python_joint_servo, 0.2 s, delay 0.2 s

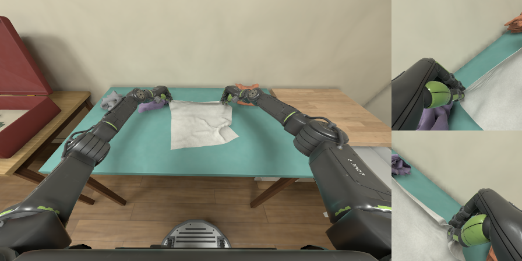R joints 74 26 -80 43 118 -21 -35, 758 -160 914, 36 33 -87, 81 34 47, 0, tips 14 34 125, 20 48 125, 5 49 127, -12 47 121, -28 49 109. L joints 64 22 -51 44 86 -30 -27, 759 158 913, 37 -33 -87, -82 33 -47, 0, tips 16 -47 125, 23 -55 127, 4 -46 125, -13 -47 121, -27 -49 109. Torso joints 402. Base. Head 0 48. Camera 104 0 1369, 67 0 -74, 0 -100 0
right.servo_j([1.294, 0.451, -1.403, 0.753, 2.060, -0.360, -0.603])
right.gripper.move(0.000)
right.move_thumb(0.014, 0.034, 0.125)
right.move_index(0.020, 0.048, 0.125)
right.move_middle(0.005, 0.049, 0.127)
right.move_ring(-0.012, 0.047, 0.121)
right.move_little(-0.028, 0.049, 0.109)
left.servo_j([1.120, 0.378, -0.884, 0.761, 1.502, -0.524, -0.479])
left.gripper.move(0.000)
left.move_thumb(0.016, -0.047, 0.125)
left.move_index(0.023, -0.055, 0.127)
left.move_middle(0.004, -0.046, 0.125)
left.move_ring(-0.013, -0.047, 0.121)
left.move_little(-0.027, -0.049, 0.109)
torso.move(0.402)
base.move(0.000, 0.000, 0.000)
head.move(0.002, 0.836)

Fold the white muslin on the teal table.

right.servo_j([1.242, 0.394, -1.289, 0.648, 2.103, -0.388, -0.767])
right.move_thumb(0.017, 0.056, 0.117)
right.move_index(0.020, 0.037, 0.120)
right.move_middle(0.005, 0.041, 0.122)
left.servo_j([1.111, 0.322, -0.819, 0.650, 1.584, -0.511, -0.651])
left.move_thumb(0.017, -0.066, 0.117)
left.move_index(0.020, -0.041, 0.122)
left.move_middle(0.005, -0.042, 0.123)
head.move(0.005, 0.835)
